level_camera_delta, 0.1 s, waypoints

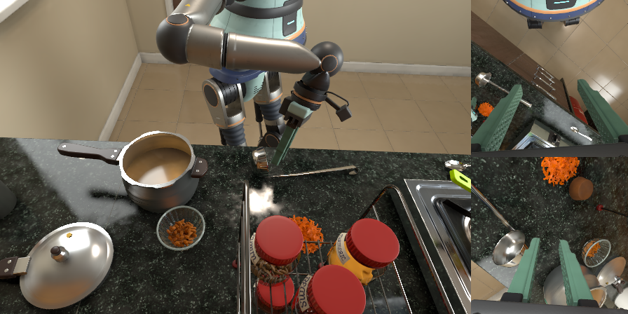R 120 490 421, -28 91 -31, -47 -41 -78, 28. L 260 222 780, 0 100 0, 72 0 70, 80. Camera 1480, 3 76 65, 100 -4 0

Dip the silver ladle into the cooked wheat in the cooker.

R521500518500491502500 L500500500500500500500
